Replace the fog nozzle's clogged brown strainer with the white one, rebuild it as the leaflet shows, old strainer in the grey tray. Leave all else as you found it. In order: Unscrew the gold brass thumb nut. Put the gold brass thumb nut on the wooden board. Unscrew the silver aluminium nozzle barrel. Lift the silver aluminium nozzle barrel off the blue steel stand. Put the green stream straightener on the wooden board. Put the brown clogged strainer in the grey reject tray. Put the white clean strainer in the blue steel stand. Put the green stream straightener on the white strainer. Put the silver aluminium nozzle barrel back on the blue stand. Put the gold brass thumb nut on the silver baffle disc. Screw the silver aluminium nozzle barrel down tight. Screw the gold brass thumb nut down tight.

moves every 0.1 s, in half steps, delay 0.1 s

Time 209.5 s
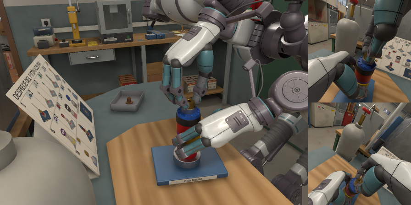C524 R518552367501600500408501462014t520536654i534572653m508570653e503505486 L517582367449569551570499571049t525484654i533414654m508415653e658588305

hold
hold
hold
hold
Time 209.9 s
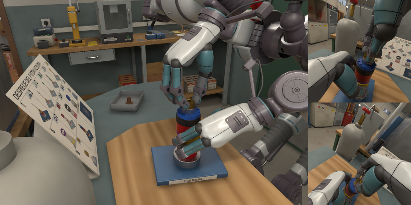C524 R518552367501600500408501462014t520536654i534572653m508570653e503505486 L517582367449569551570499571049t525484654i533414654m508415653e658588305

hold
hold
hold
hold
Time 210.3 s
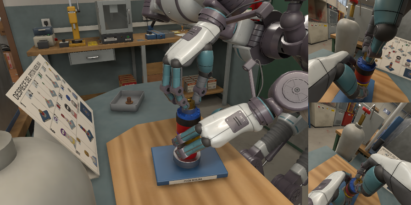C524 R518552367501600500408501462014t520536654i534572653m508570653e503505486 L517582367449569551570499571049t525484654i533414654m508415653e658588305

hold
hold
hold
hold
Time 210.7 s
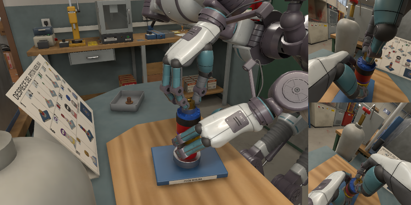C524 R518552367501600500408501462014t520536654i534572653m508570653e503505486 L517582367449569551570499571049t525484654i533414654m508415653e658588305

hold
hold
hold
hold
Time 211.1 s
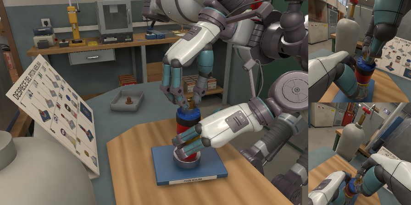C524 R518552367501600500408501462014t520536654i534572653m508570653e503505486 L517582367449569551570499571049t525484654i533414654m508415653e658588305

hold
hold
hold
hold
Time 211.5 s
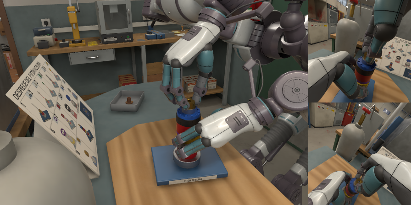C524 R518552367501600500408501462014t520536654i534572653m508570653e503505486 L517582367449569551570499571049t525484654i533414654m508415653e658588305

hold
Rt504529491m500494497
hold
hold
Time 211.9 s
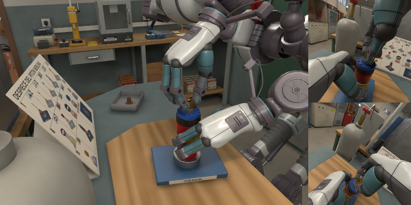C524 R518552367501600500408501462014t521536654i534572653m508570653e503505486 L517582367449569551570499571049t525484654i533414654m508415653e658588305

hold
hold
hold
hold
hold
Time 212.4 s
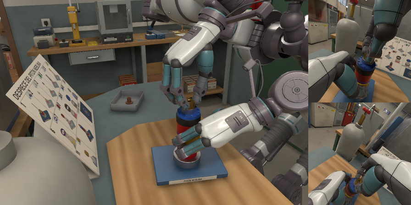C524 R518552367501600500408501462014t521536654i534572653m509570653e503505486 L517582367449569551570499571049t525484654i533414654m508415653e658588305

hold
R492506494502500499500
hold
R491506492 Lt499462492
hold
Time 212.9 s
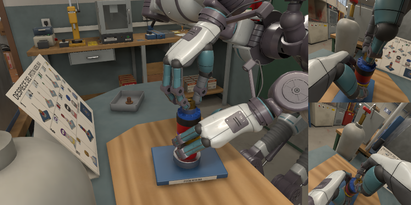C524 R518552367502600501408502461014t521537654i534572653m509571653e503505486 L517582367449569551570499571049t525485654i533415654m508416653e658588305

R489506491t502520495i499496499m500495498 Lt499462492
R486508491498500501500t501506499i500499500m500499500
R485510489t500499500i500501500m500501500
R485510489
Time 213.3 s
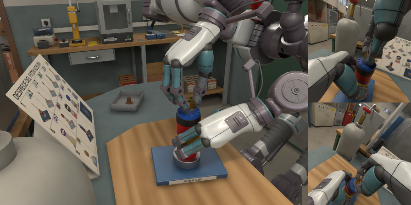C524 R518552367501600501408501461015t520535654i534572653m509570654e503505486 L517582367449569551570499571049t525485654i533415654m508416653e658588305

R489510491500502500500t502502499i500502500m500502500
Ri500502500m500502500
Rt504504499i500504500m500504500
Rt505502499i500508501m500509501 Lm500505498
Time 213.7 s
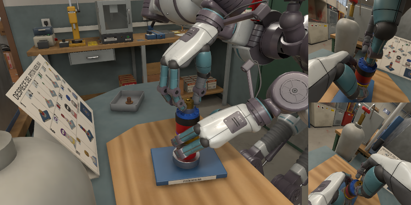C524 R516553367501600500408501462024t518529654i534574653m509573654e503505486 L517583368448569551570500571049t525486654i533416654m508416653e657588305

R495504491t505500499i500512501m500513501
R496498493t504498498i500514501m500514501
R498490494t502493498i500514500m500513500
R499472496t500490500i500513500m500512500
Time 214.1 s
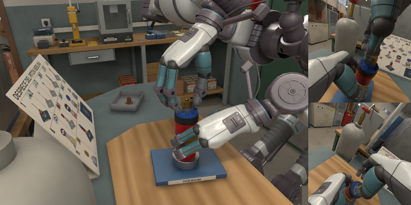C524 R516553366501600500407501462036t523528653i534586654m509585655e503505486 L516584368448569551570500572050t525487654i533417654m508417652e657589306

R497456500500498500500t499489501i500512500m500511500
R492442512500494500500t498489501i500511500m500511500e504472529
R485438529500490500500t499489500i500511500m500511500e503470543
R481442538500488500500t499488500i500511500m500512500
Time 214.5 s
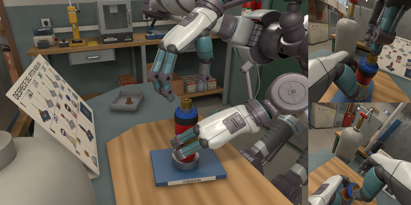C524 R515543368501600500408501460064t522516653i534601654m509600655e504501488 L516584368448569550570500572050t525487654i533417654m508417652e657589306

R481454538500490500500
R484466530501492502500i500503500
R490476519503494500500
R495490507
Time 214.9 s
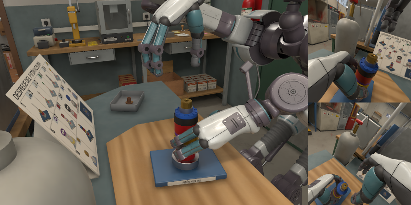C524 R512532376500600500412500453086t521505653i534612654m509611655e504498499 L516584368448569550570500572050t524486654i533416654m508417652e657589306

hold
R499504496500500500500
hold
R499502496
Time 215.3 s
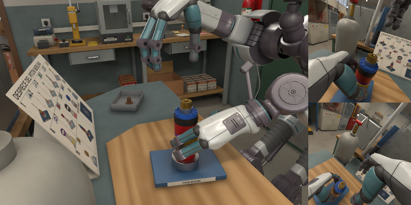C524 R511531378500600500412500452087t521504653i534611654m509611655e503498500 L516584367448569550569500572050t524486654i533416654m508416652e657589306

hold
hold
hold
hold
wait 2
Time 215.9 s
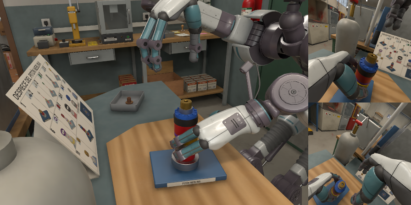C524 R511531378500600500412500452087t521504653i534611654m509611655e503498500 L516584367448569550569500572049t524485654i533415654m508416652e657589306

hold
hold
hold
hold
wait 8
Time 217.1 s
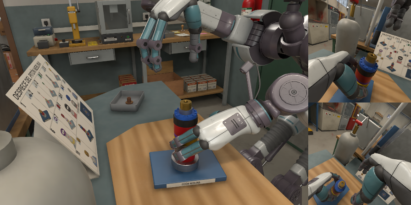C524 R511531378500600500412500452087t521504653i534611654m509611655e503498500 L516583366448569550569500572049t524484654i534414654m508414653e657588306

hold
hold
hold
hold
Lt501464493i498511497m500508498
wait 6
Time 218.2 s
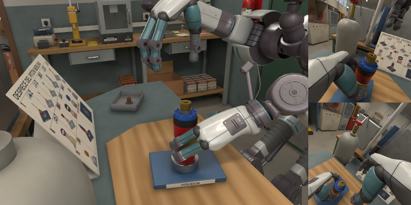C524 R511531377500600500412500452087t521504653i534611654m509611655e503498500 L516583366448569550569500572049t524483654i533413654m509414653e657588305

hold
hold
hold
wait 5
Lt502465493i499513497m500510497
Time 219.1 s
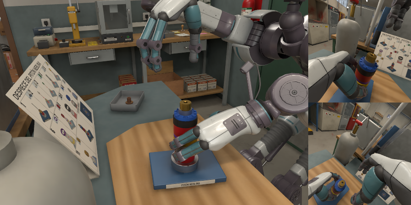C524 R511531377500600500412500452087t521504653i534611654m509611655e503498500 L516583366448569550569500572049t524483654i534413654m509413653e657588305

hold
hold
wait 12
L500500500500498500500t502476496i498509498m499507498
L500500506t500493499i500503499m500502499
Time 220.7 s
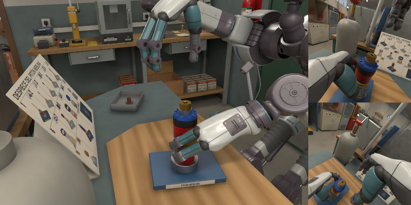C524 R511531377500600500412500452087t521504653i534611654m509611655e503498500 L516584366448569550569500572049t524483654i534413654m509413653e657588306

L501498510t500501500i501500500m500501500
L499498511i501500500m501500500
L499498511503502500500t501502500
Li499500500m500501500
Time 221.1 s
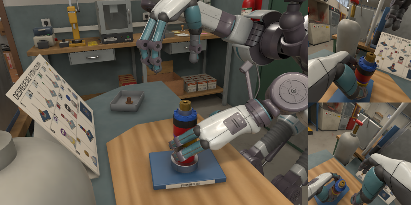C524 R511531377500600500412500452087t521504653i534611654m509611655e503498500 L516583366447569549568501573053t523484654i535411655m509411653e656589306

Lt500504500i499497500m500499500
L504496502t499504500i499490500m500494500
L516480491t498505499i499485499m500488500
L530462476t498506499i499486499m500484500
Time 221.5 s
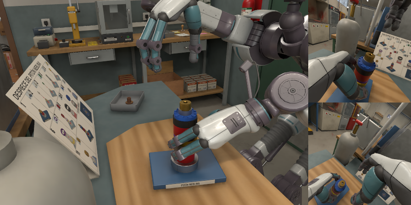C524 R511531377500600500412500452087t521504653i534611654m509611655e503498500 L516583367448569550569500572059t524487654i534407655m509407654e656589306

L539450463t498507500i500489500m500487501
L544446459t499509500i500491500m500490500
L544444459t499510500i500491500m500491500e563432484
L539444460t500511500i500490500m500490500
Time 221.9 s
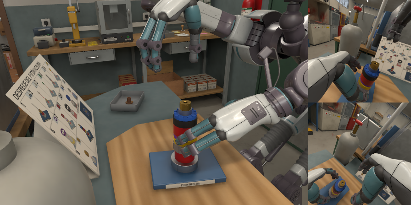C524 R511531377500600500412500452087t521504653i534611654m509611655e503498500 L524573361448569550569500572084t522495653i534391654m509390654e666579303

L533454465t500511500i500489500m500489500
L526468475t500508500i500491500m500491500
L514484485t500503500m500495500
hold
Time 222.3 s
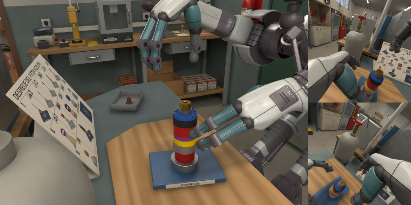C524 R511531377500600500412500452087t521504653i534611654m509611655e503498500 L531563353448569550569500572110t521508653i534377654m509378654e677567301

hold
hold
hold
hold
